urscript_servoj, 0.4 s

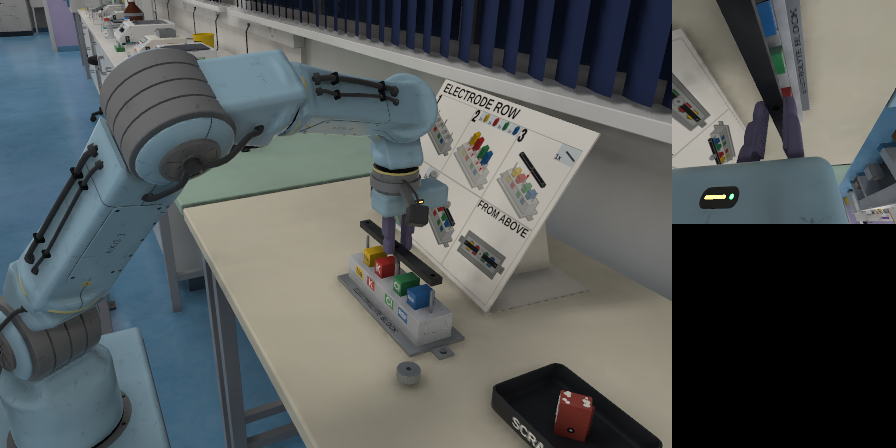R joints 59 39 75 96 -66 91 -93, 530 -104 111, -1 0 -100, -100 0 1, 17. Torso joints 385. Base. Camera 153 -728 484, 38 82 -43, 91 -42 -1
servoj([1.0336, 0.6838, 1.3103, 1.6815, -1.1515, 1.5846, -1.6317])
rq_move(194)
set_torso([0.385])
set_base([0.000, 0.000, 0.0000])

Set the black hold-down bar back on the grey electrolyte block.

servoj([1.0290, 0.6999, 1.2984, 1.7051, -1.1565, 1.5486, -1.6027])
rq_move(254)
